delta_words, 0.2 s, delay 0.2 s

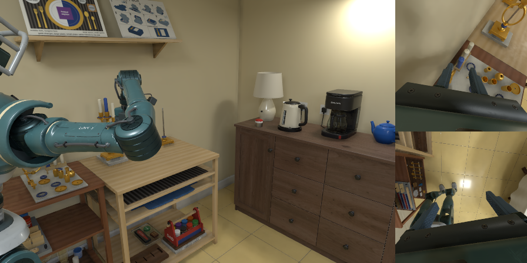R -213 287 833, 0 100 0, 88 0 -47, 110. L -976 491 1463, 32 70 64, 90 0 -44, 38. Base. Camera 696, 0 28 96, 100 2 0

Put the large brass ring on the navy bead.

R right 0 L left 25 down 53 away 5 ccw 1 B500500500
